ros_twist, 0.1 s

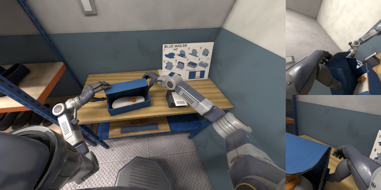R 614 82 108, 7 54 -84, 85 41 33, 70, tips 15 5 125, 21 89 125, 4 89 125, -12 90 122, -28 92 108. L 437 282 163, 62 -68 -40, -21 35 -91, 84, tips 13 3 124, 21 -97 125, 4 -95 126, -13 -90 122, -27 -92 108. Base. Camera 107 13 588, 63 11 -77, 17 -99 0

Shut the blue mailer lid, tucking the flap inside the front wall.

right_twist: {linear: {x: 0.000, y: 0.000, z: 0.000}, angular: {x: 0.00, y: 0.00, z: 0.00}}
right_gripper: {position: 0.072}
right_thumb: {thumb_x: 0.000, thumb_y: 0.000, thumb_z: 0.000}
right_index: {index_x: 0.000, index_y: 0.000, index_z: 0.000}
right_middle: {middle_x: 0.000, middle_y: 0.000, middle_z: 0.000}
right_ring: {ring_x: 0.000, ring_y: 0.000, ring_z: 0.000}
right_little: {little_x: 0.000, little_y: 0.000, little_z: 0.000}
left_twist: {linear: {x: -0.036, y: -0.019, z: -0.028}, angular: {x: 0.05, y: -0.13, z: -0.09}}
left_gripper: {position: 0.083}
left_thumb: {thumb_x: 0.000, thumb_y: 0.000, thumb_z: 0.000}
left_index: {index_x: 0.000, index_y: 0.000, index_z: 0.000}
left_middle: {middle_x: 0.000, middle_y: 0.000, middle_z: 0.000}
left_ring: {ring_x: 0.000, ring_y: 0.000, ring_z: 0.000}
left_little: {little_x: 0.000, little_y: 0.000, little_z: 0.000}
cmd_vel: {linear: {x: 0.000, y: 0.000}, angular: {z: 0.00}}
